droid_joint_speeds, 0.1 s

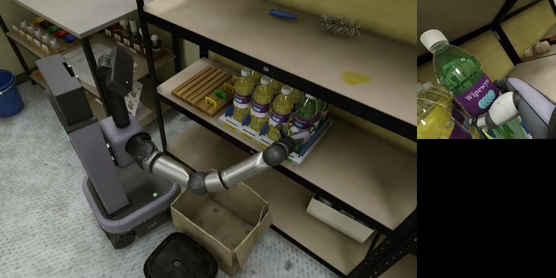R joints 99 75 121 55 116 49 -131, 570 -500 748, 70 72 -6, 72 -70 -2, 57, tips 13 6 105, 17 76 106, 3 77 106, -11 78 102. Torso joints 198. Base. Camera -167 -947 1521, 39 55 -74, 82 -58 0

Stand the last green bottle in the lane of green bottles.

[-0.01, 0.02, -0.01, 0.01, 0.03, -0.02, -0.02, 0.47, 0.000, 0.000, 0.000, 0.000, 0.000, 0.000, 0.000, 0.000, 0.000, 0.000, 0.000, 0.000, 0.000, 0.000, 0.000, 0.00]
